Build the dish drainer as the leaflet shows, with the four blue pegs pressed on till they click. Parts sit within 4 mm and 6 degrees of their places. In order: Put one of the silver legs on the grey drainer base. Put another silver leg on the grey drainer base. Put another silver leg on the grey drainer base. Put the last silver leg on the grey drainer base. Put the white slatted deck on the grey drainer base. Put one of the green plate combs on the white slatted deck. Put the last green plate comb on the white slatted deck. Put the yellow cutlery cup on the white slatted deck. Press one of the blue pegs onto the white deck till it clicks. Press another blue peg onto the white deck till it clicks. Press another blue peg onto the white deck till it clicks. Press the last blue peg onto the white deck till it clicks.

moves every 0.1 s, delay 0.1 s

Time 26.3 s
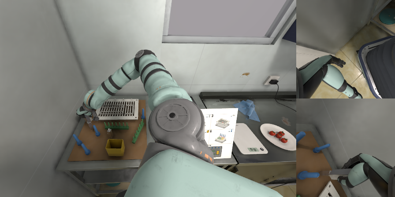C540 R418632364498594535400499496016t513525604i518554605m503554605e498548362 L451741177568573513573432498080t513510603i518411604m503410605e473629161 E434540

R553498512500518500500
R553498513501518499500
R553499514500518499500e534490499
R552499516500518500500e532487497
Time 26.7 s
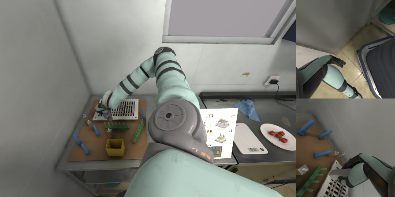C541 R441632370507594534403499523016t513525604i518554605m503554605e516546364 L451741177568573513573432498080t513510603i518411604m503410605e472629161 E434540

R551499519500518499500
R549499522500518499500
R548499525501518500500
R547498527501518500500
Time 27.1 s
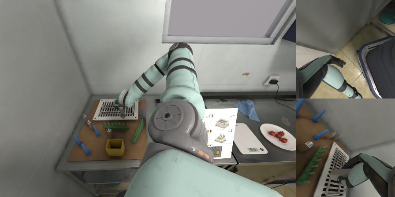C540 R466632381517594530414499551016t513525604i518554605m503554605e533540361 L451741177568573513573432498080t513510603i518411604m503410605e472629162 E434540

R545498529500518499500
R543498532500518499500
R541498534500518500500
R539498537501518499500
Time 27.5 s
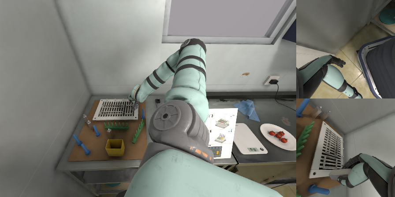C540 R484632393524594525429499570016t513525604i518554605m503554605e539537358 L451741177568573513573432498080t513510603i518411604m503410605e472629162 E434540

R537498538501518499500
R536498540501518500500
R534498541501517500500
R533498541501517499500
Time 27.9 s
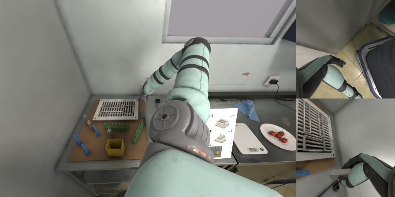C540 R503632413530594517454499589016t513525604i518554605m503554605e542536357 L451741177568573513573432498080t513510603i518411604m503410605e472629161 E434540

R533499542501517499500
R532501542501517500500
R531510539500515500500
R528521535500512500500e476526510
